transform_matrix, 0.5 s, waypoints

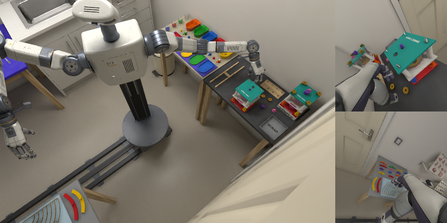R 390 -487 405, 0 0 -100, 100 0 0, 96, tips 15 -12 123, 21 106 124, 4 106 125, -13 107 122, -28 104 102. L 234 798 118, 0 0 -100, -98 -21 0, 39, tips 15 -20 125, 24 -74 126, 6 -74 126, -10 -40 66, -22 -39 60. Base. Camera 891 60 1276, -46 9 -88, 30 95 -6
right matrix: -0.001 1.000 -0.001 0.390 1.000 0.001 0.001 -0.487 0.001 -0.001 -1.000 0.405; gripper: 0.096; thumb: 0.015 -0.012 0.123; index: 0.021 0.106 0.124; middle: 0.004 0.106 0.125; ring: -0.013 0.107 0.122; little: -0.028 0.104 0.102
left matrix: 0.211 -0.978 0.000 0.234 -0.978 -0.211 0.003 0.798 -0.002 -0.001 -1.000 0.118; gripper: 0.039; thumb: 0.015 -0.020 0.125; index: 0.024 -0.074 0.126; middle: 0.006 -0.074 0.126; ring: -0.010 -0.040 0.066; little: -0.022 -0.039 0.060
base: 0.000 0.000 0.000

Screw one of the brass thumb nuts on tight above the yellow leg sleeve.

right matrix: -0.001 1.000 0.000 0.390 1.000 0.001 0.001 -0.487 0.001 0.000 -1.000 0.405
left matrix: 0.335 -0.942 0.002 0.235 -0.942 -0.335 0.002 0.797 -0.001 -0.003 -1.000 0.036; index: 0.024 -0.074 0.125; ring: -0.010 -0.040 0.065
